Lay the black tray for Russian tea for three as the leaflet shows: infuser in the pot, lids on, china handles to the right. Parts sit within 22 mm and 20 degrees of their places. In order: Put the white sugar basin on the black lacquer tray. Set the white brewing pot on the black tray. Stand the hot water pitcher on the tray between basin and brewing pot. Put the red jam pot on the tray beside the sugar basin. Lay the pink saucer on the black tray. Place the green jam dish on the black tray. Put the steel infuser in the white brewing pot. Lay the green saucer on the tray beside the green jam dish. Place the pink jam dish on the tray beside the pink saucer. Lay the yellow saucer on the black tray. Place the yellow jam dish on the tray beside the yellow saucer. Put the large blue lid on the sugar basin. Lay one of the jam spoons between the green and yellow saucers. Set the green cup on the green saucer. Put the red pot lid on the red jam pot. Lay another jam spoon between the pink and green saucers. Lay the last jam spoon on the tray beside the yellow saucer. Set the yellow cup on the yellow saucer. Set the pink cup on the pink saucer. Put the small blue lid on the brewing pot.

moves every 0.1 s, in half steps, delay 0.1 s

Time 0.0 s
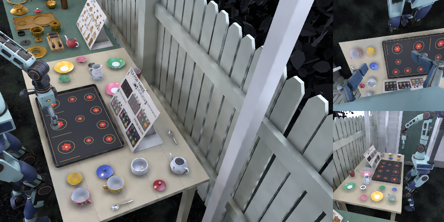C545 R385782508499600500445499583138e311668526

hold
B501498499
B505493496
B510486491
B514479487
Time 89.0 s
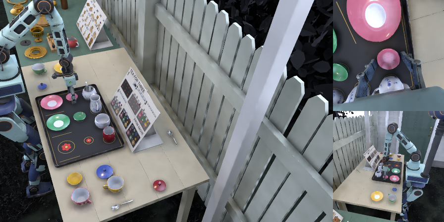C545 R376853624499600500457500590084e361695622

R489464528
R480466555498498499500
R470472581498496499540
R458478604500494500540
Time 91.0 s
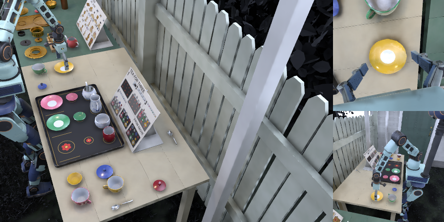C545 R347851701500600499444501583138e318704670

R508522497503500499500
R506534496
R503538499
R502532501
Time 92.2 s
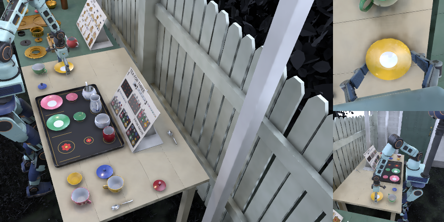C545 R348860700500600500444500583130e322711673

hold
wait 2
R500502500500500500490
hold
hold
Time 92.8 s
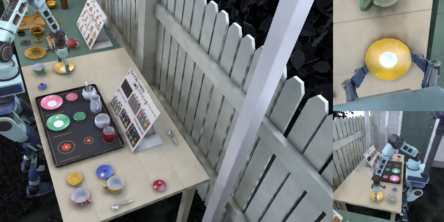C545 R348860700500600500444500583129e323710673

hold
hold
R501492498
R503480495
R506470478500502500500
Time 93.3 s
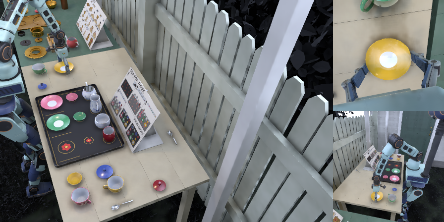C545 R348858700500600500444500583129e322709672

R509466458500504500500
R518466431500508500500
R523470407500510500500
R527474389499512502500
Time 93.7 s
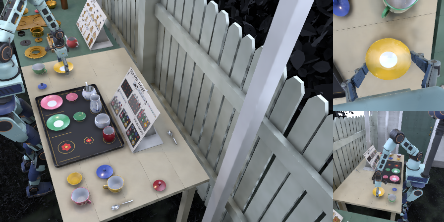C545 R351851686500600501449500586129e327700663

R529476381497514501500
R530478379497516501500
R531482377498518499500
R532484375498518499500
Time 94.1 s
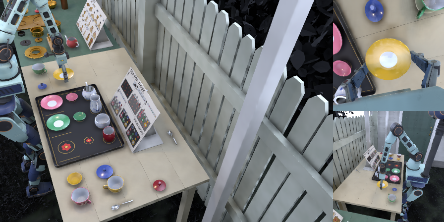C545 R357847660500600500459500591129e338692648

R531486377498518499500
R529490376499520502500
R530494374499520502500
R532496375498520499500
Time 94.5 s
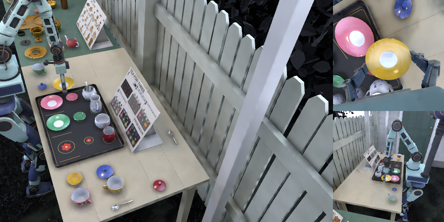C545 R364844633500600501472499596129e349688627

R530498374498522499500
R530500374498522499500
R530500374497520501500
R530502374497520501500
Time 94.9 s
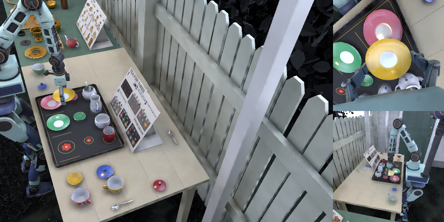C545 R370844606500600501488499599129e355687606

R530504374498520499500
R527506375498520499500
R527506375498520499500
R529508376498520499500e507520435
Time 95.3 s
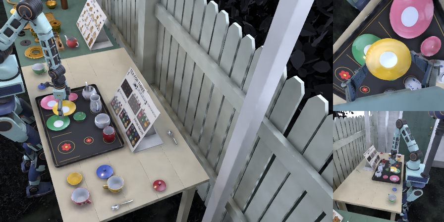C545 R376845579500600501503499600129e357690587

R529512376498518499500
R529514376498516499500
R528514378498516499500
R527514380498516499500
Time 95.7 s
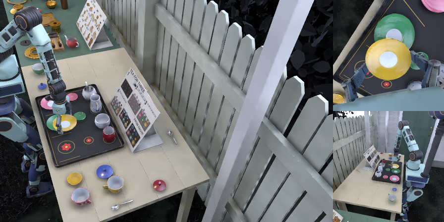C545 R383848553500600501515499599129e359696572

R526514388498514499500
R522512404498510499500
R518508426498506499500
R512504452498504499500
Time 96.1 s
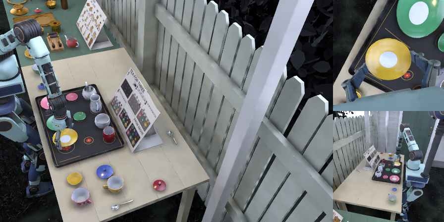C545 R387851532500600501523499597129e360703562

R508504470498504499500
R503502486
R502500496
hold
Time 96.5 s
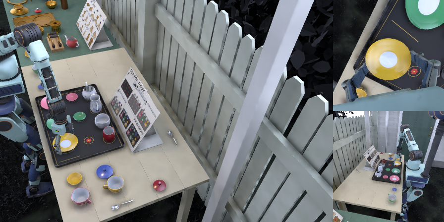C545 R388852528500600500525500597129e361705560

hold
hold
R497508505
R495516511
R496526509502500501500
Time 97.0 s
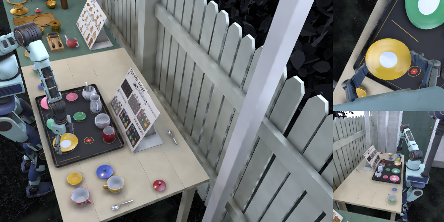C545 R388853529500600500525500597129e361705560

R498530504
R500526500
R500516500501500498510
hold
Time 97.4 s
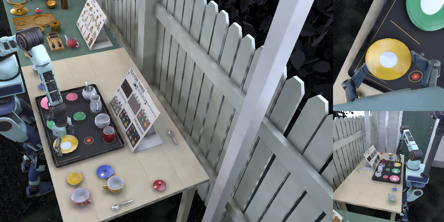C545 R388858530500600501525499597129e363709557

hold
hold
hold
hold
R500492500
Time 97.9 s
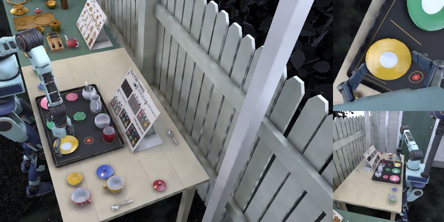C545 R388859530500600501525499597138e362709557

R501480498
R503468493
R508462484499502502500
R517464461499506502500
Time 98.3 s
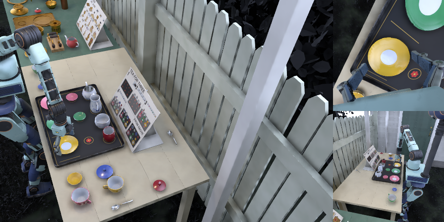C545 R388854529500600501525499597138e361707558

R524472441500512500500
R534478416500518500500
R540480399500522500500
R546488391500524500500
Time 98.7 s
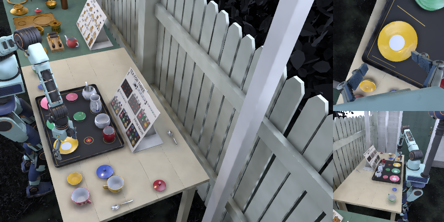C545 R394848514500600501535499594138e361707557

R546496387497526501460
R546500391497526501460
R543500398498522499460
R536500413498516499461
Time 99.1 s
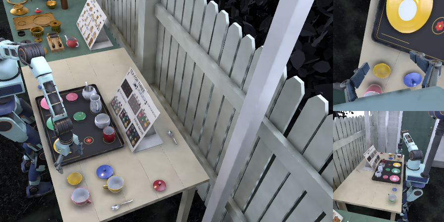C545 R405846488498600501553500585119e365726546

R529500432498512499500
R522500455498508499500
R514500471
R507500486497502496500
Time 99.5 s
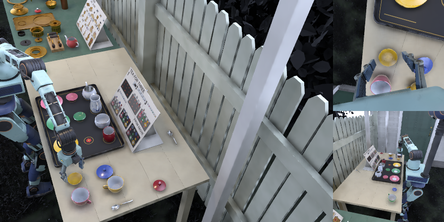C545 R410847477498600501559500581092e365738540

hold
hold
hold
R500512500500500500490
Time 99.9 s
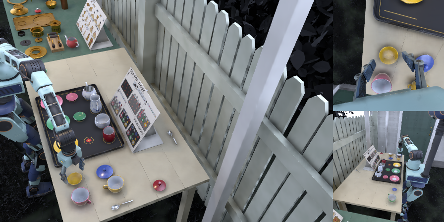C545 R410847477499600500559500581092e364738540

R500524500
R500536500
R502540501
R500532500
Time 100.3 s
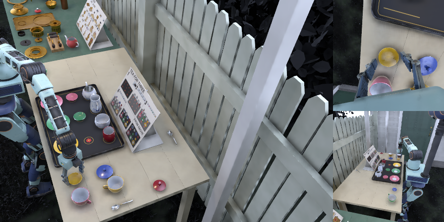C545 R410852477499600500559500581082e365741540

R500520500
R500508500
hold
R500500500500500500481
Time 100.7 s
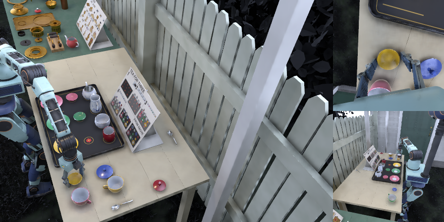C545 R410856477499600500559500581082e365745539

hold
hold
R500502500
hold
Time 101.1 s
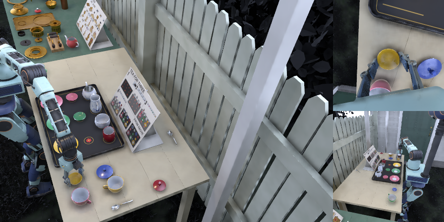C545 R410856477499600500559500581070e365745539

hold
R500502500500500500490
hold
hold
hold
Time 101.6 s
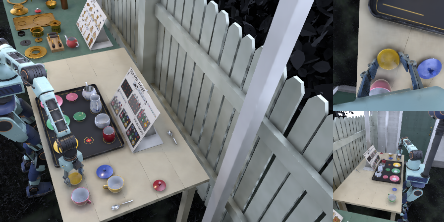C545 R410856477499600500559500581070e365745539

hold
R500492500
R501480503
R501466516500498500500
R504460533
R508462562500496500500
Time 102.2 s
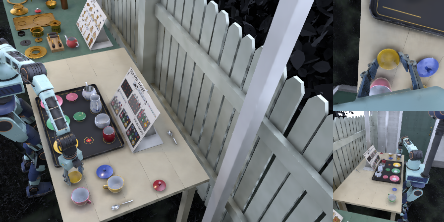C545 R410851479499600500559500581070e366737542

R509466587501494503500
R511472610501494503500
R511480623502492501500
R512490630502492501500
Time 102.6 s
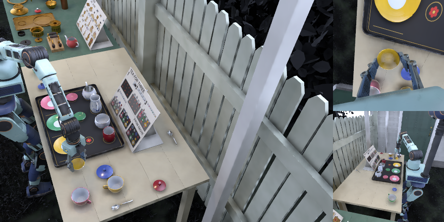C545 R413845499499600500555501583070e368720555

R513498629501492503500
R512508626501492503500e516466572
R510512621502492501500e514474567
R508514602502494501500
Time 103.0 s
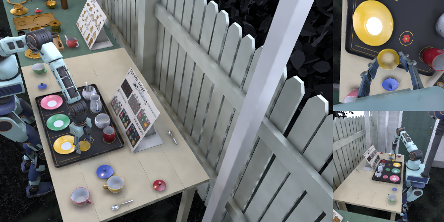C545 R415844523499600499551501586070e371713567

R508512580502496501500
R505510554
R502506532501498498500
R500502513
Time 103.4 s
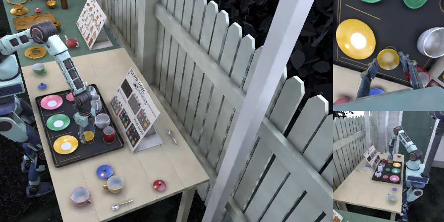C545 R416847542499600500548501588070e373710577

hold
hold
R500500500
R500502500
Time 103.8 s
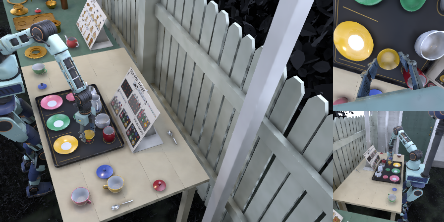C545 R416847543499600500547500588070e373710577

R500510500
R500518500
R500526500
R499530502
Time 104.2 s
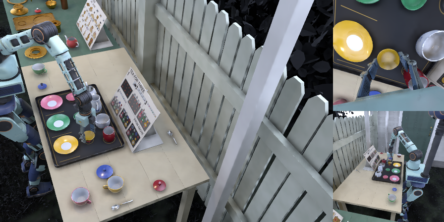C545 R416851543499600500547500588070e374712576

R500524500
R500514500500500500514
hold
R498502499
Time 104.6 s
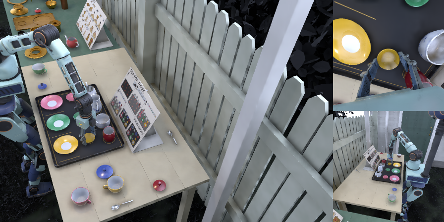C545 R416855543499600500547500588072e375715576

hold
hold
hold
R500490500
R501478498
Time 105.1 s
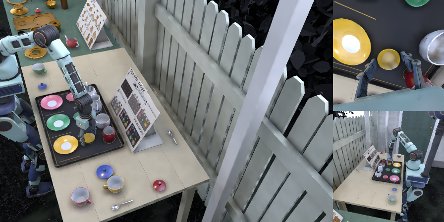C545 R416855543499600500547500588084e375714576

R505464494
R510454485498500499500
R520452463497502496500
R533456441496502494460
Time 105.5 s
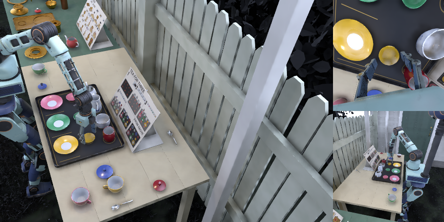C545 R418846540500600499547501588084e372710576

R546464415495502491460
R554470402494502490460
R558482395495504488467
R559496393493504488500
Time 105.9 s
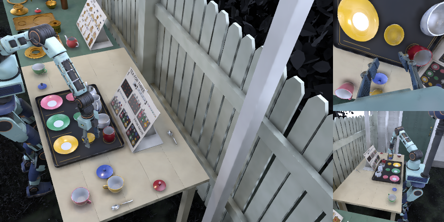C545 R427839524505600496549501587062e372712570

R558508395493504488500
R554512402493504488500
R547514416494502490500
R538514436495502493500
